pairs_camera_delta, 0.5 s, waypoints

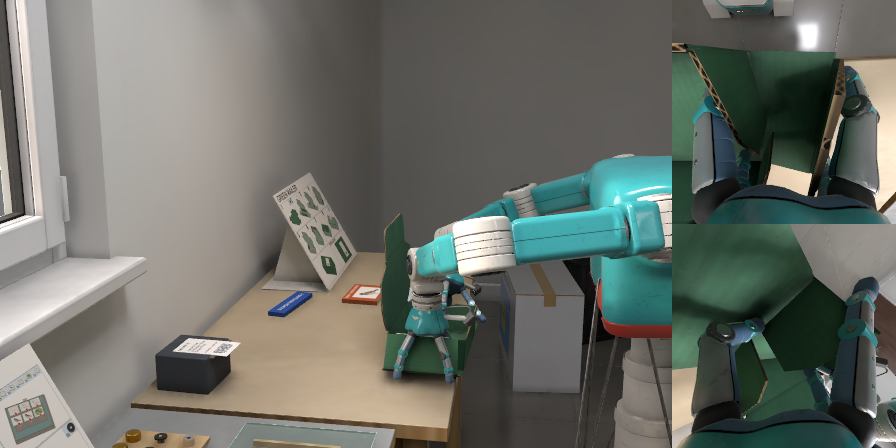R 252 218 1924, -15 87 -48, -19 -50 -85, 62, tips 0 -36 123, 87 0 116, 0 40 123, -98 0 107. L 184 288 1685, 2 98 20, 51 16 -84, 126, tips 0 72 123, 73 0 124, 0 -72 123, -73 0 123. Base. Camera 1410, -1 -98 -21

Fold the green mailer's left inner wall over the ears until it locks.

R: position x=+1 y=+3 z=+1 rotation rx=+0.0 ry=+0.1 rz=-0.3 grip=+4 thumb thumb_x=+0 thumb_y=-4 thumb_z=+1 index index_x=+2 index_y=+0 index_z=-2 middle middle_x=+0 middle_y=+1 middle_z=+0 ring ring_x=+2 ring_y=+0 ring_z=+1 | L: position x=+1 y=-6 z=+3 rotation rx=-0.2 ry=-0.1 rz=+0.2 thumb thumb_x=+0 thumb_y=+1 thumb_z=+0 index index_x=+0 index_y=+0 index_z=+0 middle middle_x=+0 middle_y=+0 middle_z=+0 ring ring_x=+0 ring_y=+0 ring_z=+0 | base forward=+0 left=+0 turn_left=+0.0
